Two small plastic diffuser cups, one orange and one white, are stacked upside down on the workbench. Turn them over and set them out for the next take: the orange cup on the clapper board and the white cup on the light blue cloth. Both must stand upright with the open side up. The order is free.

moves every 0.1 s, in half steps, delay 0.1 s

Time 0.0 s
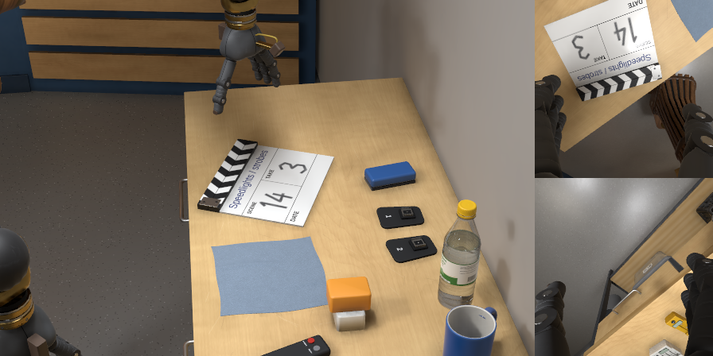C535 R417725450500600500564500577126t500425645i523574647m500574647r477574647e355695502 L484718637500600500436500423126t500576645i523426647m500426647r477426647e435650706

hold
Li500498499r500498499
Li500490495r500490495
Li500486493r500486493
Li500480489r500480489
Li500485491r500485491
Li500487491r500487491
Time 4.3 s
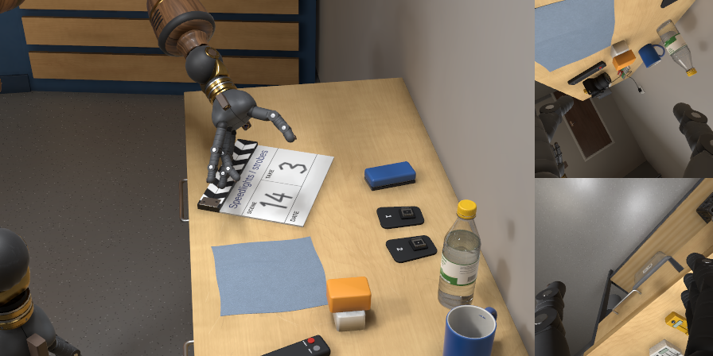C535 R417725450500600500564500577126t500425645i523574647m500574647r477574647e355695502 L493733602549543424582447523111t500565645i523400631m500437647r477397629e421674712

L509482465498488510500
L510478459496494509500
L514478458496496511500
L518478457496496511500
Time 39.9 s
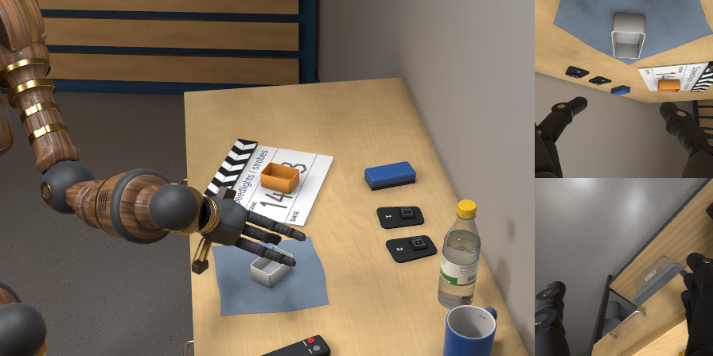C535 R417755450500600500564500577126t500425645i523574647m500574647r477574647e355725502 L489742558549564559423501564080t500550645i523398629m500452647r477400631e405735582

hold
hold
hold
hold
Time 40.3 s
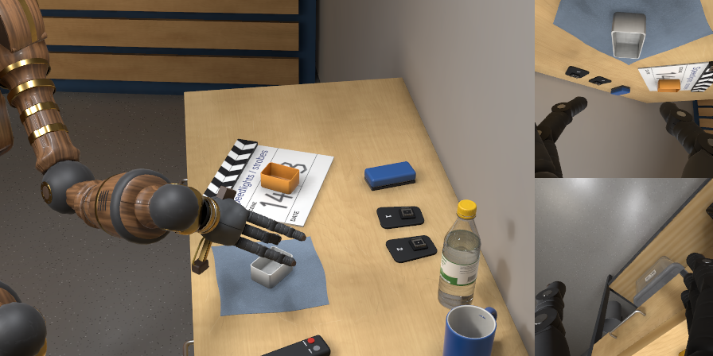C535 R417755450500600500564500577126t500425645i523574647m500574647r477574647e355725502 L489742558549564559423501564080t500550645i523398629m500452647r477400631e405735582

done
